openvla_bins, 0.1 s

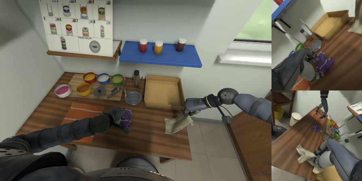R 296 141 618, 1 61 79, -98 -15 12, 0, tips 14 35 125, 21 49 125, 4 50 125, -13 47 122, -28 49 109. L -89 175 624, 0 61 79, -33 74 -58, 42, tips 15 -18 125, 21 -75 126, 4 -76 126, -13 -76 122, -27 -78 110. Base. Head 8 52. Camera 752, 0 -62 -79

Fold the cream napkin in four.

128 123 123 128 128 128 0 128 128 128 128 128 128 128 128 128 128 128 128 128 128 128 128 128 128 128 128 128 112 128 128 128 128 128 128 128 128 128 128 128 128 128 128 128 128 128 128 128 128
